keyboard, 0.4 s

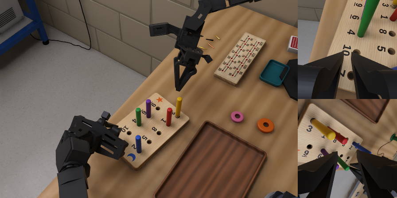R 69 615 491, -30 78 -55, -1 -57 -82, 24. L -91 709 413, 38 72 58, 84 -1 -54, 9. Camera 771, -1 81 59, 100 1 0

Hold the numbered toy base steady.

R> d4 f3 s7 i18 q38 j16
